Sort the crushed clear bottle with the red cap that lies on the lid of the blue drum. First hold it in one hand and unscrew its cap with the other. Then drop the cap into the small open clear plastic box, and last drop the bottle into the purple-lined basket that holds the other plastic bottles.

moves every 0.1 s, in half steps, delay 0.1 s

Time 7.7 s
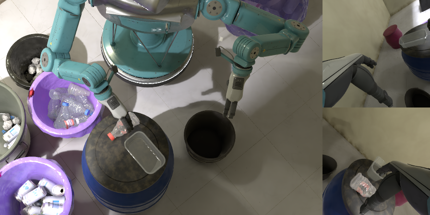C571 R480917385506599492562490422096t515488623i521606624m504606625e417916441 L575882392500600500511500599096t515512623i524395624m506394625e633870448

R500510500499500497500t500505501i500495501m500495500 L502498501498504508500t500495501i500508501m500506500e506498521
R500522500497500497500 L501494498496508513500t500490501i500514501m500511500
R500530500495500496500i500495501m500495500 L501490498494512519500t500488501i500514501m500512500e504526527
R501534498496500494500t500506500i500494500m500495500 L503488497492514525500t500487500i500511500m500512500e493562515
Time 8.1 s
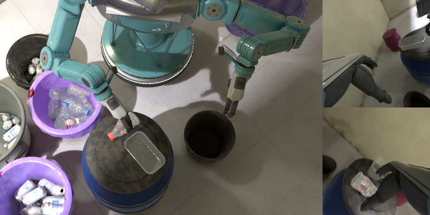C571 R480920385507599490562488422094t515492624i521601625m504602625e416918443 L575881391494600498515503599087t515505624i524405626m506401625e634870452

R503536497496500494500t500506500m500495500 L507488498491516529500t500488500i500511500m500512500e482586505
R503536497t500506500i500496500m500495500 L507486498490518530500t500488500i500511500m500512500
R503534497498500499500t500506500i500496500m500495500 L505486497490518530500t500487500i500510500m500512500
R503530497498500499500t500506500i500495500m500495500 L504488495491518529500t500497500i500500499m500501500
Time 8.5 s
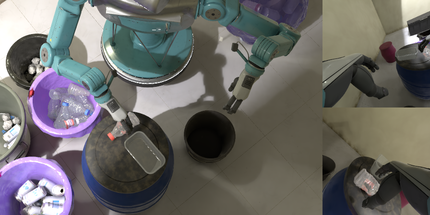C571 R481927384510599487561484423082t515499624i521595625m504596625e415921449 L575878391472596493525514596059t515491624i524419626m506416625e631886453

R503524497t500506500m500495500 L504488495491516529500t500492499i500503499m500503499
R501516496t500506500i500495500m500495500 L505488497490516530500t500499500i500502500m500504500
R503510497t500506500i500495500m500495500 L505488497490518530500t500496500m500505500
R504506495t500505500i500495500m500495500 L504488495490518530500t500500501i500500501m501500500
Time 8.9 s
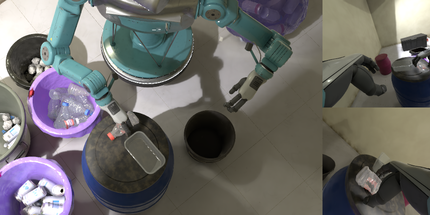C571 R481932383510599487561483423069t515506624i521589625m504590625e415923451 L575875390451587492532527591047t515484624i524422625m506421625e625898453

R504502495t500505500i500495500m500495500 L504488495490518530500t500491499i500504499m500503499
R504500495t500505500i500495500m500495500 L504488495490518530500t500499500i500501500m500501500
R506500496t500505500i500495500m500495500 L504488495490518530500t500493499i500505500m500505500
R506500496t500504500i500495500m500495500 L502488494490516530500t500503500i500499500m500500501
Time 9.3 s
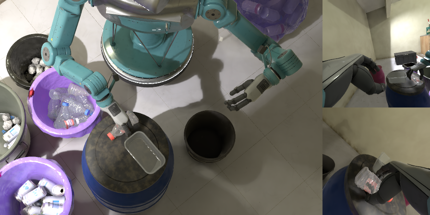C571 R482932382511599487561483423057t515512624i521583625m504584625e416923451 L575872389432573494536541584041t515480624i524425625m506424625e619906451

Rt500499500i501500500m500495500 L501490496491516529500i500499500
Ri500501500m500495500 L501490496491518529500
Rt500501500i500499500m500499500 L504490495490518530500
Rt500511500i499494500m500499500 L504490493490518530500
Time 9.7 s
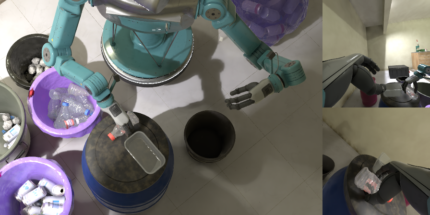C571 R483932382511599487561483423056t515511624i521583625m504580625e416923450 L575869388417556499536554576043t515482624i524424625m506424626e613912448

Rt501519498i500489499m500497499 L502490494490518530500
Rt501521497i500487499m500494499 L500490494490518530500
Ri500487498m500493498 L500490494490518530500
Rt501519497i499485498m500491498 L502490494491516529500
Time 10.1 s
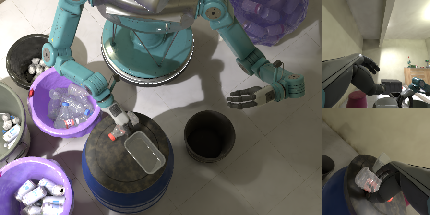C571 R483932382511599487561483423050t515515624i521581626m504580625e416923450 L575866387407536507532567567043t515482624i524424625m506424626e606915444

Rt501519497 L501490496492514525500
L499492496493512521500
Rm500493499 L499496497496508513500
hold
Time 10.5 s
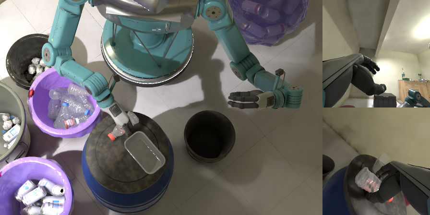C571 R483932382511599487561483423048t515516624i521579625m504578625e416923450 L575863387403520515525576560043t515482624i524424625m506424626e600917440

hold
R496484499499496504500 L492502498494502500500
R492466499496492505500 L482502496487502502500
R487446502495486509500 L474504496480504504500
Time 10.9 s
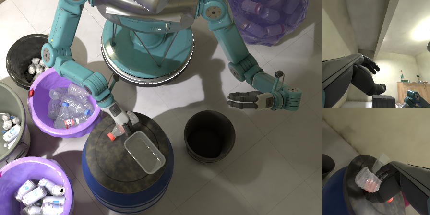C571 R482930382509599486563483424048t515516624i521579625m504578625e416922449 L574864386403520516525578557043t515482624i524424625m506424626e599918439

R484432503494482513500 L470506497476504503500
R484426503491476516500 L468508496473506504500
R488430505489472520500 L468506496473506504500
R492444506489472522500 L468506496473506504500
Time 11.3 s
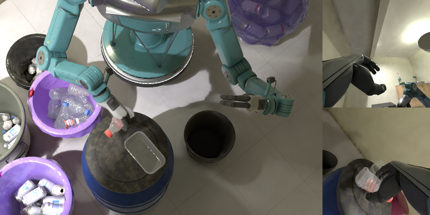C571 R479916382502598481575486435048t515516624i521579625m504578625e413915442 L568865386403519516524588542043t515482624i524424625m506424626e592919435

R496456505489472522500 L468506496473504504500
R498466506489470522500 L466506495473504504500
R501470504489470520500 L468506496474506502500
R501474504489470520500 L468506496474506502500
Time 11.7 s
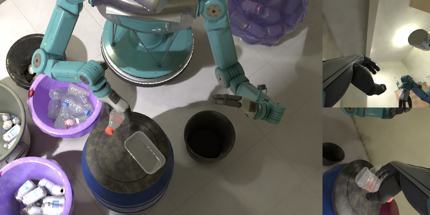C571 R478907383491596472589495454048t515516624i521579625m504578625e412906434 L561866385403519516523595523043t515482624i524424625m506424626e585920431

R501476504488470519500 L468506496473506504500
R501478504487470521500 L468506496473506504500
R503478505489470522500 L468506496473504504500
R502480507489470522500 L468506496473504504500
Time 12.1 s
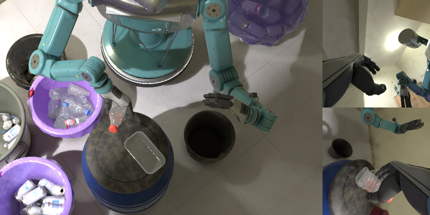C571 R478902384485592463596504472048t515516624i521579625m504578625e411900430 L555867384403520516521598506043t515482624i524424625m506424626e579919427

R502482507489472520500 L468506496473506504500e492494491
R503482505489472520500 L466506495474506502500e506494494
R503482505489470522500 L468506496474504502500e506494494
R501484504487470521500 L468506496473504504500e495492490
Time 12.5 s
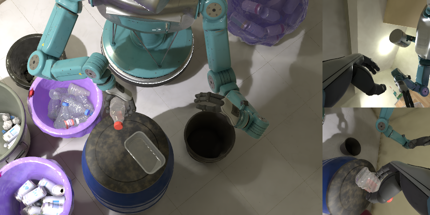C571 R478898385480585450598520494048t515516624i521579625m504578625e411894426 L547869383403520516518597483043t515482624i524424625m506424626e577918425

R503484505488470519500 L468506496473506504500e494490487
R503484505489470520500 L468506496475506505500e495490488
R502484507489470522500 L468506496473506504500e494490487
R502484507489470522500 L467506498473504504500e494488486
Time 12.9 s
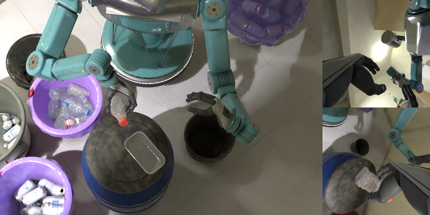C571 R478894385480577439593535513048t515516624i521579625m504578625e412889423 L540870382403520516513593464043t515482624i524424625m506424626e576916423

R503484505487470521500e488458490 L468506496473504504500e498488487
R501484504487472521500e486456491 L468506496474506502500e494486486
R498484506489472520500 L467506498474506502500e494486486
R500486506489470520500 L467506498473504504500e498486487
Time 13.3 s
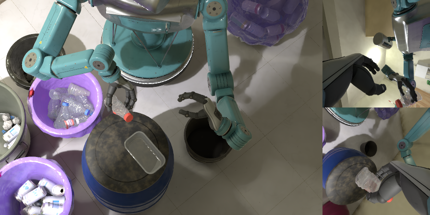C571 R479890386483568428582550528048t515516624i521579625m504578625e410881421 L533871382403520516509584446043t515482624i524424625m506424626e574913419

R503484505489470522500e496464494 L469508498473504504500e494486486
R503484505489470522500e489454494 L469506498473506504500e494484486
R501484504489470520500e491460495 L467506498473506504500e499484485
R499486504489470520500 L467506498474504502500e502482486
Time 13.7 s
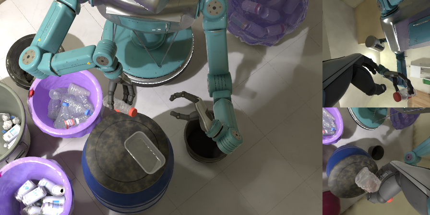C571 R479887387489560421567563539048t515516624i521579625m504578625e410874420 L527872382403520516504574433043t515482624i524424625m506424626e573910417

R499486504487472521500 L467506498474504502500e504482487
R499484504487472521500 L468504500473504504500e504482487
R501486503489472520500e496470499 L468508502473506504500e502484488
R501486503490474518500e491460503 L467506504473506504500e495484488
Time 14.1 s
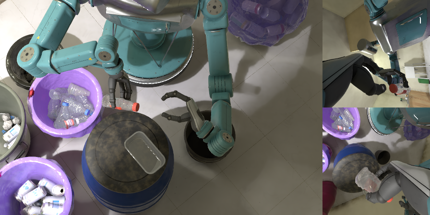C571 R480883387500551414545577546048t515516624i521579625m504578625e409869419 L519874381403520516499558418043t515482624i524424625m506424626e573906413

R499488504491480514500e491468503 L467506504473504504500e495486490
R499492502495486509500 L467506504473504504500e497486489
R499496502498490508500 L467508504476506503500e501484490
L473506504478504503500e501484490
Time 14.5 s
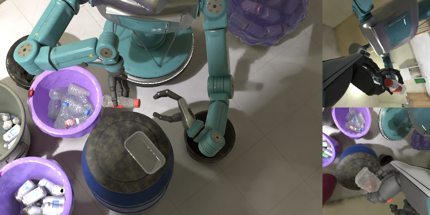C571 R480881388507547412531583547048t515516624i521579625m504578625e408863419 L512875383403520516494541409043t515482624i524424625m506424626e573903411

L480504504482502503500e500488494
L489502503491502501500e501494496
R501500498
hold
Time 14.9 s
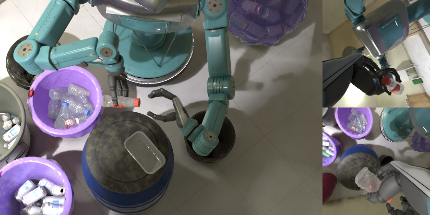C571 R480881388507547412529583547048t515516624i521579625m504578625e408862419 L508876383403520516491531405043t515482624i524424625m506424626e573901410

hold
L486502506498496499500t500498500i500503500m500503500
L469504511498492499500t500497500i500502500m500502499
L460506514500492500500t500491499i500504500m500505499
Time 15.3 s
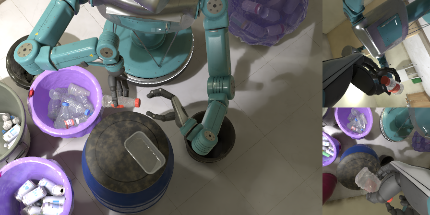C571 R480881388507547412529583547048t515516624i521579625m504578625e408862419 L506876384403520514493530405042t515481624i524425625m506425626e573901410

L461506511500494500500t500499500i500501500m500501500
L467506506t500493499i500504499m500504499
L476504503t500503501i500499500m500500501
L487502502i500499500
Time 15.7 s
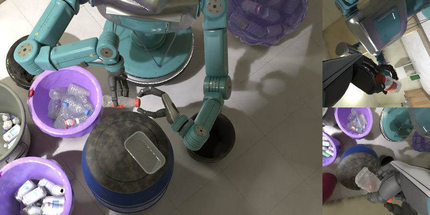C571 R480881388507547412529583547048t515516624i521579625m504578625e408862419 L498878386403520511496530405033t515476624i524429625m506428625e570904411

Rt500520496i500487498m500494499
L498502499m500499500
hold
L500500500
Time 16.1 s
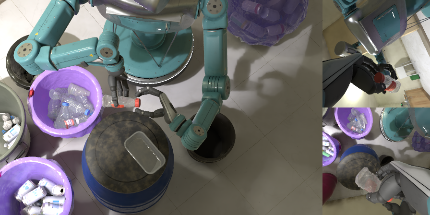C571 R480881388507547412529583547048t514516624i521579625m504578625e408862419 L497878386403520510496530405037t515479625i524427625m506427626e569904411

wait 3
L500500500499500502500t500494500i500504500m500505500
L501500503499500504500
Li500504500m500505500
Rt502519496 Lt500495500i500504500m500505500
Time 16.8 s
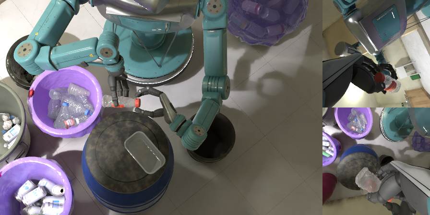C571 R480881388507547412529583547048t514516624i521579625m504578625e408862419 L497878386402519510496530405031t515475625i524430625m506430625e569905412

Lt500501500i500504500m500505500
Lt500501500i500504500m500505500
Lt500498499i500499500m500501499
Lt501489498i500502500m500502499
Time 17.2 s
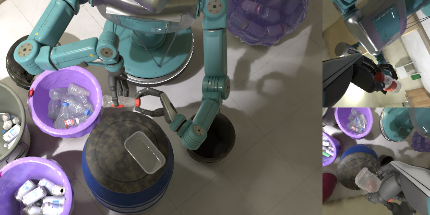C571 R480881388507547412529583547048t514516624i521579625m504578625e408862419 L497878386402519510496530405026t515475625i524434625m506435626e569905412

Lt501482496i499504499m500504498
Rt503519497 Lt501481495i499507498m500507497
Li499508498m500508497
Lt501483495i499509498m500509497
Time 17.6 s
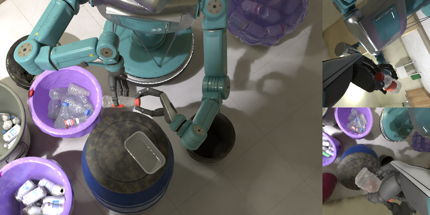C571 R480881388507547412529583547048t514516624i521579625m504578625e408862419 L497878386402519510496530405022t515471624i524433625m506435625e569905412

Rt502514498i500490499m500495499
Rt501505500i500497500m500498500
Rt500499500i500501500m500501500
Rt500499500i500501500m500501500
Rt500499500i500502500m500502500
Rt500499500i500502500m500502500
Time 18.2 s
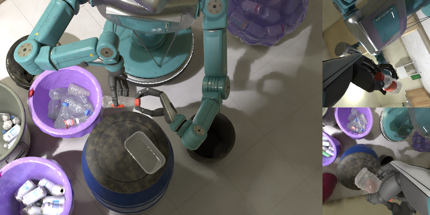C571 R480881388507547412529583547053t514513624i521581625m504580626e408862419 L497878386402519510496530405022t515471624i524434626m507435625e569905412

Rt501495500i500505500m500505500
Rt501490500i500509500m500509500
Rt501492500i500506500m500506500
Rt501496500i500502500
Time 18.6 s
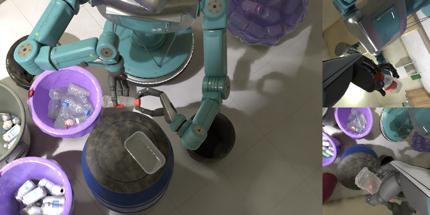C571 R480881388507547412529583547066t514507624i521588626m504587626e408862419 L497878386402519510496530405022t515471624i524434626m507435626e569905412

R501502498
R500508487
R502514473
R504520461
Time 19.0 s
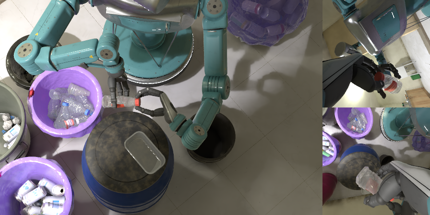C571 R480881387507547412529583547069t515505624i521588626m504588626e408863419 L497878386402519510496530405022t515471624i524434626m507435626e569905412

R506524456
R504522461
R503516470
R501508484 L500500500
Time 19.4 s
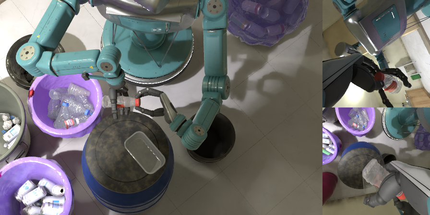C571 R481886378507547412529583547069t515505624i521588626m504588626e409866419 L497878386402519510496530405022t515471624i524434626m507435626e569905412

hold
R501500498498500499500
hold
hold
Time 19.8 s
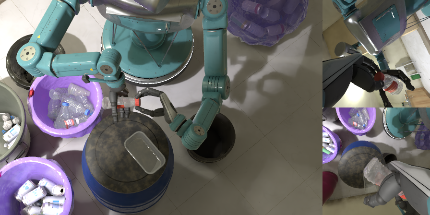C571 R481887376507547412529583547069t515505624i521588626m504588626e409866419 L497878386402519510496530405022t515471624i524434626m507435626e569905412

Rt500502501i500501500m500497500
Rt500502500m500495500 Lt503483495i498509497
Rt500501500
Rt500499500m500495500
Rm500495500
Rm500495500
